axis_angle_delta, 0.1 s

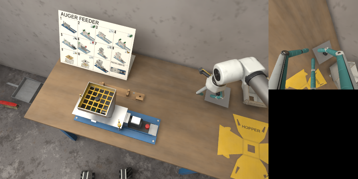R 520 -580 121, 20 -20 -96, 20 -95 24, 38, tips 0 -26 200, 22 13 200, -22 12 199. Base. Camera 132 -150 933, 46 -7 -89, -6 -100 4

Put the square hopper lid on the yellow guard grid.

position: 2.3 -7.1 -2.9; rotation: -0.22 -0.18 -0.96 8.1; gripper: 3.8; thumb: 0.0 0.0 0.0; index: 0.1 -0.1 0.0; middle: 0.0 0.0 0.0
